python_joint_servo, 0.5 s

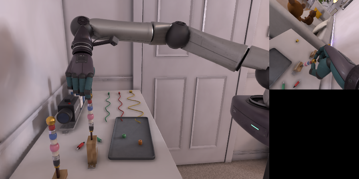R joints 30 71 78 49 -31 88 -82, 650 48 217, 1 0 -100, -17 98 0, 8, tips 17 30 106, 18 62 108, 6 43 74, -10 40 66, -21 39 60. Torso joints 627. Base. Camera 507 572 401, 1 -96 -28, -100 -1 0
arm.servo_j([0.523, 1.243, 1.354, 0.850, -0.548, 1.536, -1.438])
arm.gripper.move(0.008)
arm.move_thumb(0.017, 0.030, 0.106)
arm.move_index(0.018, 0.062, 0.108)
arm.move_middle(0.006, 0.043, 0.074)
arm.move_ring(-0.010, 0.040, 0.066)
arm.move_little(-0.021, 0.039, 0.060)
torso.move(0.627)
base.move(0.000, 0.000, 0.000)

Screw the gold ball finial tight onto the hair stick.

arm.servo_j([0.672, 1.142, 1.307, 1.122, -0.525, 1.175, -1.054])
arm.gripper.move(0.000)
arm.move_thumb(0.019, 0.044, 0.099)
arm.move_index(0.021, 0.047, 0.100)
arm.move_middle(0.006, 0.043, 0.069)
arm.move_ring(-0.010, 0.040, 0.061)
arm.move_little(-0.020, 0.040, 0.055)
